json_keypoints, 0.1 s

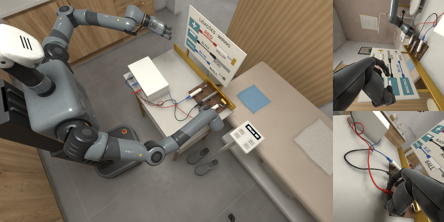R 690 -244 838, 18 2 -98, 23 97 7, 0, tips 17 35 107, 25 55 108, 6 45 64, -14 43 56. L 675 215 1118, 74 7 -67, -27 94 -20, 14, tips 18 -25 107, 26 -67 109, 6 -43 75, -13 -40 67. Base. Camera 293 -487 1827, 19 35 -92, 88 -47 0
{"right": {"points": [668.0, -247.2, 955.9, 687.9, -254.1, 837.3, 692.5, -234.6, 838.7], "thumb": [17.0, 35.0, 106.6], "index": [24.7, 55.2, 108.3], "middle": [5.6, 44.7, 63.6], "ring": [-13.6, 43.2, 56.5]}, "left": {"points": [586.4, 207.2, 1198.2, 670.6, 231.0, 1114.4, 679.7, 199.4, 1121.2], "thumb": [17.6, -25.2, 107.4], "index": [25.8, -67.1, 108.8], "middle": [5.6, -43.4, 75.2], "ring": [-13.1, -39.8, 66.5]}, "base": [0.0, 0.0, 0.000]}

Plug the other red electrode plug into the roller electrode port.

{"right": {"points": [666.5, -248.0, 946.5, 685.9, -254.6, 827.9, 690.5, -235.1, 829.2], "thumb": [21.6, 48.1, 99.7], "index": [23.7, 42.3, 100.1], "middle": [5.6, 44.2, 64.3], "ring": [-13.5, 43.3, 56.5]}, "left": {"points": [586.3, 207.5, 1198.1, 670.5, 231.4, 1114.3, 679.6, 199.5, 1121.3], "thumb": [17.7, -25.3, 107.4], "index": [26.4, -67.2, 108.6], "middle": [5.6, -43.6, 74.5], "ring": [-13.4, -40.0, 66.2]}}
